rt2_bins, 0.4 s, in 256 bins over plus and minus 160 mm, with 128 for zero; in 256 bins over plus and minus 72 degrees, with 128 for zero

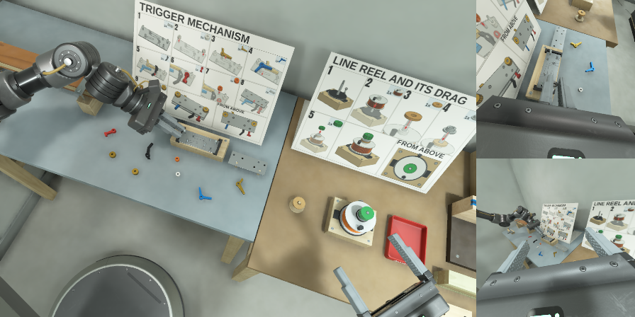R 528 -409 305, 41 91 -7, 91 -41 3, 110. L 577 95 91, 29 -71 -64, -93 -37 0, 11. Base. Camera 309 -231 843, 37 18 -91, 61 -79 9

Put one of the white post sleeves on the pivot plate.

0 128 128 128 128 128 128 0 144 130 124 128 128 125 254 128 128 128
